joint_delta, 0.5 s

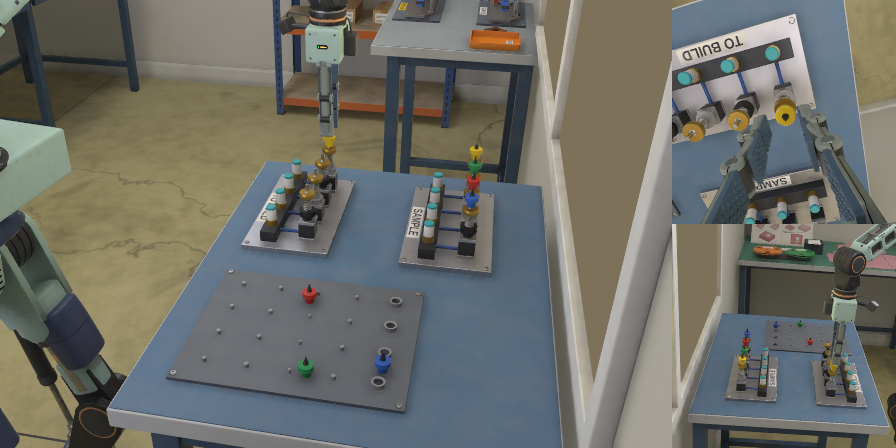R joints -52 48 -9 70 7 62 35, 453 450 141, 1 0 -100, -12 99 0, 31. Torso joints 397. Base. Camera 863 -750 673, -27 82 -51, 95 31 0

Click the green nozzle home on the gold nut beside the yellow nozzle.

R581405496625494470407500 B500500500
